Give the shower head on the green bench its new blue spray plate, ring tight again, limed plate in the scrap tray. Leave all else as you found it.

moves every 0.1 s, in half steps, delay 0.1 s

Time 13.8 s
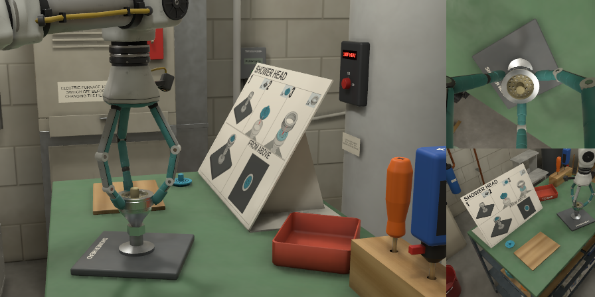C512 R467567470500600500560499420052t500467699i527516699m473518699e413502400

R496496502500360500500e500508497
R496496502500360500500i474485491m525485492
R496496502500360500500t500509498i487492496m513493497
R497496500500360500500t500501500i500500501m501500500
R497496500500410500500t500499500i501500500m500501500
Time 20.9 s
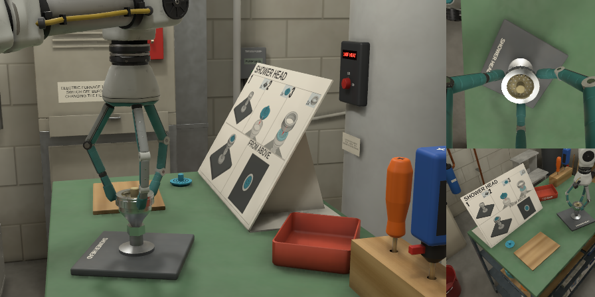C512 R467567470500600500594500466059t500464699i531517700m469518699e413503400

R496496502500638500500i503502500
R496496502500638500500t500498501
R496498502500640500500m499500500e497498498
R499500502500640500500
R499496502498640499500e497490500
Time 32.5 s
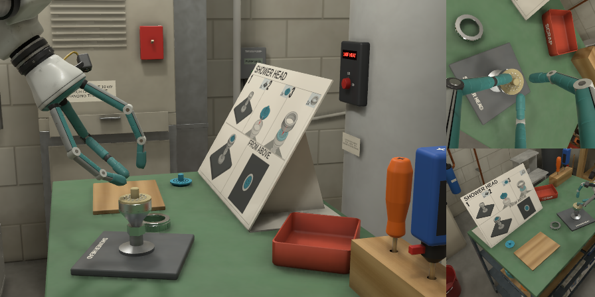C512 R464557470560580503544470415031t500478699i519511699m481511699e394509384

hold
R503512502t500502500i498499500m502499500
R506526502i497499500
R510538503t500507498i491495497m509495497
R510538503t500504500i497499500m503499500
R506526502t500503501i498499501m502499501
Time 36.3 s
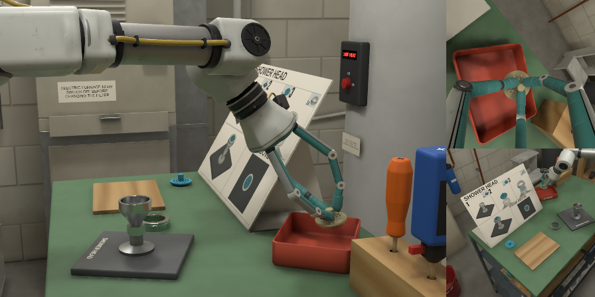C512 R543574473560580503544470415009t500490699i508505699m489507699e427506418

hold
R496502502
R496512502
R496528502
R496542502
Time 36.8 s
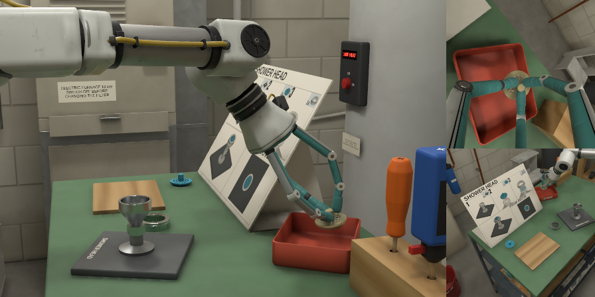C512 R543575473560580503544470415008t500491699i508505699m489507699e427506418

R496546502
R496540502
R496530502
R497522500i488494495m515490493
R499512502
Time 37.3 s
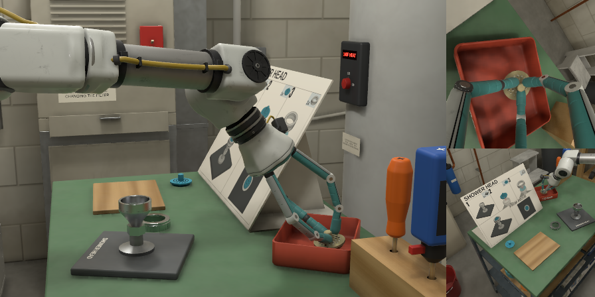C512 R543585473560580503544470415008t500491699i508505699m489507699e428510418

hold
Rt499511496i485492494m517489493
Rt499512495i482491493m518487492
Rt499514494i480490491m520486490
Rt499512496i482492493m518487492
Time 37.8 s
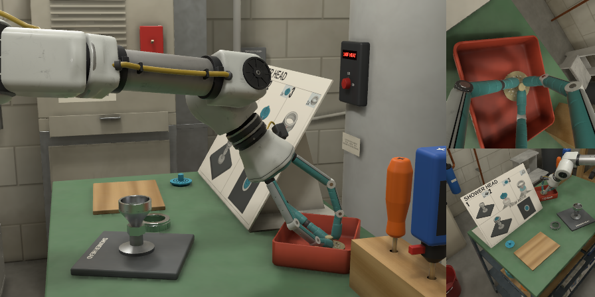C512 R543586473560580503544470415008t500491698i509505699m490508699e428511418

Rt500506498i491496496m509493496
R496498502499498502500t500500501i501500500m500500501
R496498502497496500500t500499500m499500500
Rt500498500i501501500m499500500
R497488500t500498500i501501500m498500500
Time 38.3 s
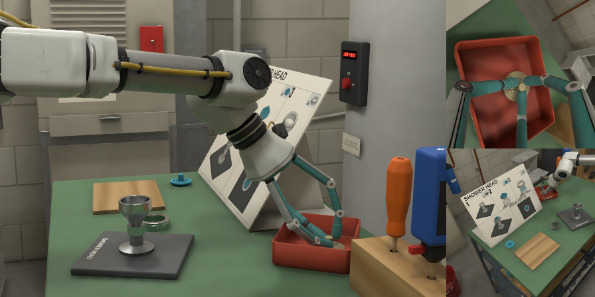C512 R543586473560580503545469416012t500490699i511506700m489509699e428511418

R497468500t500497500i502501500m497501500
R492448504500498500500t500491501i506504500m493503500
R481434509m495502500
R458434516500496500500m497500501e481468481
R427442528500496500500m500499500e476468472
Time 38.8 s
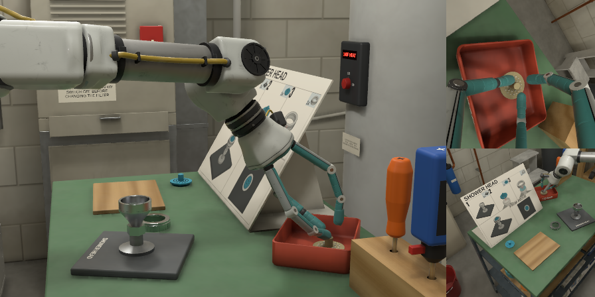C512 R541578474560580503546469417027t500481699i517510700m483511699e426507416

R399452540502492501500t500495500i504502500m497501500
R381464547500488503500
R376474550502484504500
R376480558502482504500
R381486567503482502500
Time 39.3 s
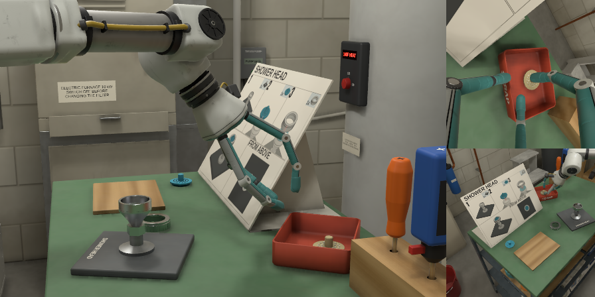C512 R519570483559580509553470420035t500475699i521512700m479512699e419503407

R391488581503482502500e490494490
R403490595502482504500e507484515
R416490607500482507500e523480537
R426492617495482514500e538474563
R440492625488482523500e551466592
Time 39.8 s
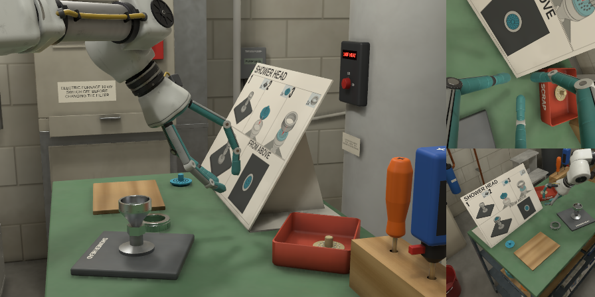C512 R499568500556581517562472427036t500475699i521512700m479512699e419500408

R451492630483484530500e560462624
R459492634481484536500
R467494637481484536500
R472494636481484536500
R475496638481484536500
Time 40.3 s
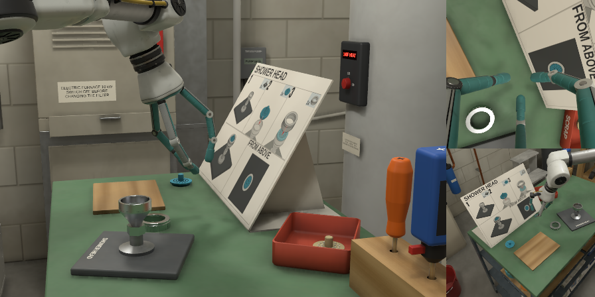C512 R487568530533594512577481439036t500475699i521512700m479512699e433492442

R477500639483484537500
R475504638485484534500
R474508637489484529500
R474516630491488523500e493534666
R475524618495492516500
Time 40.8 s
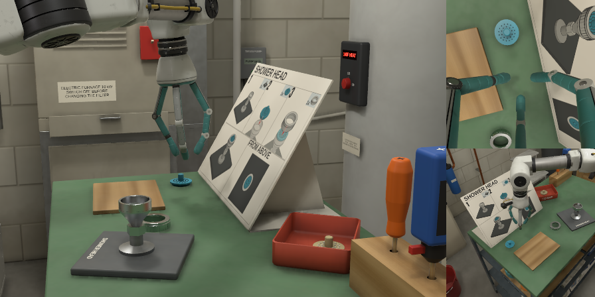C512 R480569559506600502587496451036t500475699i521512700m479512699e437498480

R480532592497494510500
R487538558
R494534528
R496522509
hold
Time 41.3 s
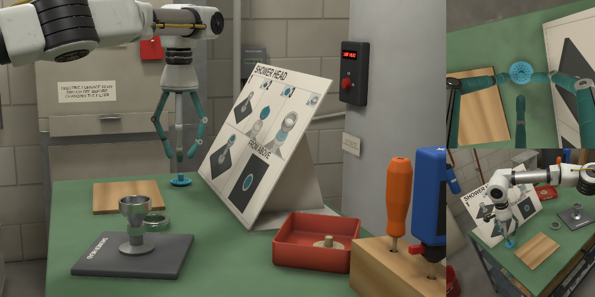C512 R477577575499600500589501454036t500475699i521512700m479512699e435504495

hold
hold
hold
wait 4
R497508500t500505500i495497500m504497500
R497518500
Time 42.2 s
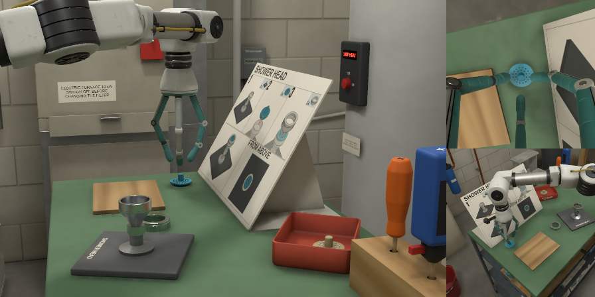C512 R477577575500600500589500454035t500476699i521512700m479512699e435504495

R497536500t500505500m504498500
R497544500t500503499i495497498m504498499
R497544500t500508497i489494496m511494496
R497534500t500502500i498499500m502499500
R497520500t500501502i499499502m501499502
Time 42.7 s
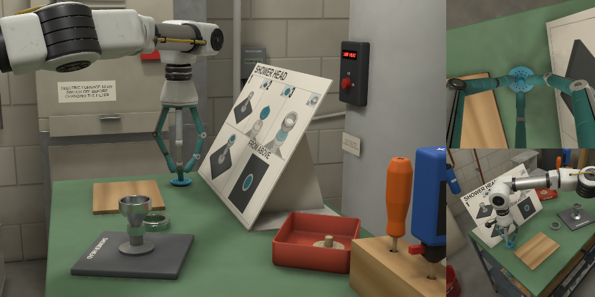C512 R477585574500600500589500454012t500486697i509505697m490506697e436508494

R497512500t500500502i505503502m496503502
Rt500504501
R497500500t500506500i502501500m498501500
Rt500506500
Rt500506500
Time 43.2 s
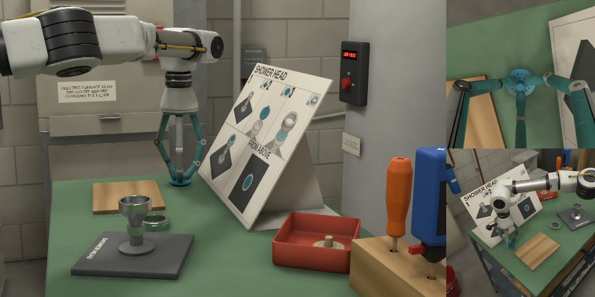C512 R477587574500600500589500454016t500490700i514508699m486508699e436509494

Rt500502500
Rt500505497i492496497m508495497
Rt500510495i485491494m515491494
R497496500t500515493i479488491m521488491
R497478500t500513495i481490492m519490492
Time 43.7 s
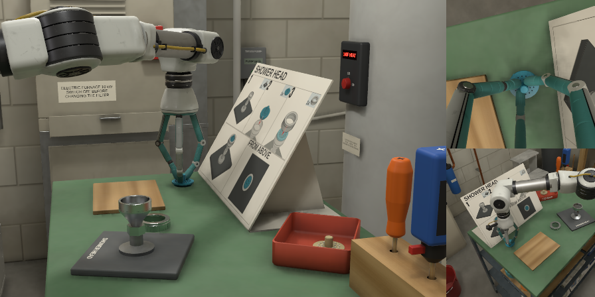C512 R477588574500600500589500454006t500496698i510505698m489505698e436509494

R496460495i485492494m515492494
R495438476500498500500t500510496
R490430456500496500500t500495503i503502503m496502503
R492446457t500498504i501500503m499500503
Rt500499503i499500502m501500502
